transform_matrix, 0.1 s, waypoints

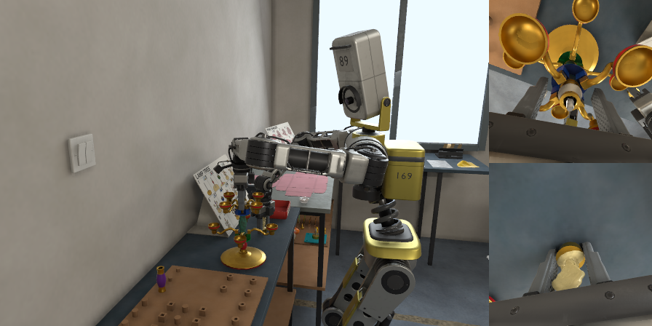R 434 -189 13, 1 0 -100, -41 -91 0, 35. L 459 54 218, 0 0 -100, 18 -98 0, 62. Base. Camera 126 1268 674, 25 -94 -24, -97 -25 -1
right matrix: 0.914 -0.406 0.005 0.434 -0.406 -0.914 0.000 -0.189 0.005 -0.002 -1.000 0.013; gripper: 0.035
left matrix: 0.984 0.178 -0.001 0.459 0.178 -0.984 -0.002 0.054 -0.001 0.001 -1.000 0.218; gripper: 0.062
base: 0.000 0.000 0.000

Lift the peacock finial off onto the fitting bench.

right matrix: 0.914 -0.406 -0.006 0.434 -0.406 -0.914 -0.006 -0.189 -0.003 0.008 -1.000 0.013; gripper: 0.025
left matrix: 0.985 0.175 -0.003 0.459 0.175 -0.985 -0.009 0.054 -0.005 0.009 -1.000 0.208
